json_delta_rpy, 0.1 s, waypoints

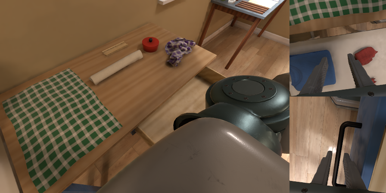R -60 -510 752, 0 0 -100, 100 1 0, 28. L 598 338 1018, 0 0 -100, -100 0 0, 50. Base. Head -43 54. Camera 105 -50 1404, 42 -40 -81, -68 -73 0

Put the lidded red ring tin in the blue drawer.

{"right": {"position": {"x": 0.0, "y": 0.5, "z": 6.5}, "rotation": {"roll": 0.1, "pitch": 0.1, "yaw": -0.7}}, "left": {"position": {"x": -0.6, "y": -0.8, "z": 0.8}, "rotation": {"roll": 0.1, "pitch": 0.4, "yaw": 0.0}}, "base": {"forward": 0.2, "left": -0.1, "turn_left": 0.0}, "head": {"pan": 0.4, "tilt": 0.0}}
